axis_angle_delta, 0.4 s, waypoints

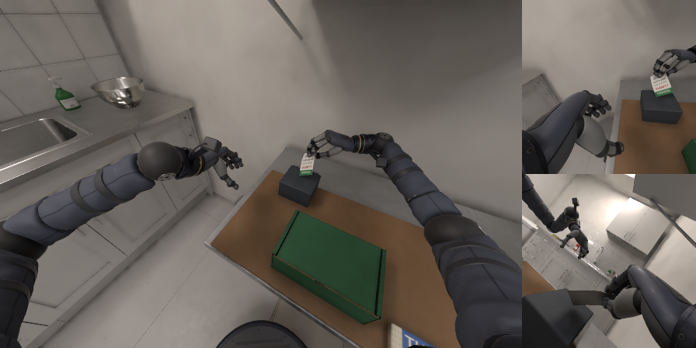R 621 -216 957, 13 73 -67, 12 66 74, 0, tips 15 41 123, 20 52 125, 4 54 124, -12 49 122, -27 51 110. L 512 43 978, 6 -51 -86, -98 11 -14, 65, tips 15 -6 125, 21 -87 126, 4 -87 125, -13 -87 122, -27 -90 109. Base. Head -3 43. Camera 133 -5 1329, 73 -4 -68, -6 -100 0

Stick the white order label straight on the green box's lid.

right position: -1.1 1.6 2.6; rotation: 0.19 -0.09 -0.98 13.9; thumb: 0.1 0.9 -0.3; index: 0.0 -0.8 -0.3; middle: 0.0 -0.3 -0.1; ring: 0.0 0.0 0.0; little: 0.0 -0.1 0.0
left position: 0.0 0.0 0.0; gripper: 6.5; thumb: 0.0 0.0 0.0; index: 0.0 0.0 0.0; middle: 0.0 0.0 0.0; ring: 0.0 0.0 0.0; little: 0.0 -0.1 -0.1
base: 0.0 0.0 0.0
